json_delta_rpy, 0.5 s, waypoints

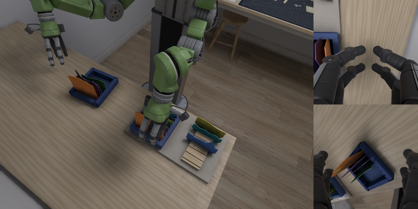R 487 -256 979, 31 35 -89, -56 -68 -47, 126, tips 19 -74 147, 18 74 147, -18 74 147, -18 -74 147. L 575 288 1002, 38 6 -92, 92 4 39, 12, tips 18 20 146, 18 -8 146, -18 -8 147, -18 20 147. Base. Camera 811 417 1574, -50 -26 -82, -54 84 6

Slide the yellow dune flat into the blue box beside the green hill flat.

{"right": {"position": {"x": -0.3, "y": 0.0, "z": 0.2}, "rotation": {"roll": -0.1, "pitch": 0.0, "yaw": 0.0}, "thumb": {"thumb_x": -0.1, "thumb_y": 0.1, "thumb_z": 0.0}, "index": {"index_x": 0.0, "index_y": 0.0, "index_z": 0.2}, "middle": {"middle_x": 0.0, "middle_y": -0.1, "middle_z": 0.1}, "ring": {"ring_x": 0.0, "ring_y": -0.6, "ring_z": 0.3}}, "left": {"position": {"x": -169.8, "y": 92.7, "z": -0.2}, "rotation": {"roll": -2.0, "pitch": -0.1, "yaw": -2.5}, "thumb": {"thumb_x": 0.0, "thumb_y": 0.5, "thumb_z": 0.0}, "index": {"index_x": 0.0, "index_y": 0.7, "index_z": 0.5}, "middle": {"middle_x": 0.0, "middle_y": -0.1, "middle_z": 0.0}, "ring": {"ring_x": 0.0, "ring_y": 0.1, "ring_z": 0.0}}, "base": {"forward": -0.1, "left": 0.0, "turn_left": 0.0}}
